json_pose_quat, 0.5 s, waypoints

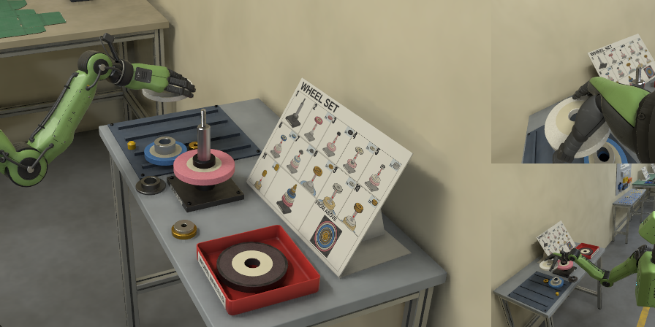R 697 -277 199, 71 34 -62, 50 -86 10, 96, tips 17 -22 118, 21 99 126, 3 117 122, -13 116 117. Base. Camera -304 -1609 930, 60 62 -50, 73 -69 2
{"arm": {"position": [0.697, -0.277, 0.199], "rotation": [0.068, -0.864, -0.255, -0.428], "gripper": 0.096, "thumb": [0.017, -0.022, 0.118], "index": [0.021, 0.099, 0.126], "middle": [0.003, 0.117, 0.122], "ring": [-0.013, 0.116, 0.117]}, "base": [0.000, 0.000, 0.000]}

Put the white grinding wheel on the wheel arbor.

{"arm": {"position": [0.667, -0.406, 0.257], "rotation": [0.004, -0.893, -0.130, -0.431], "thumb": [0.015, -0.018, 0.119], "index": [0.021, 0.101, 0.125], "middle": [0.004, 0.107, 0.125], "ring": [-0.012, 0.113, 0.118]}}
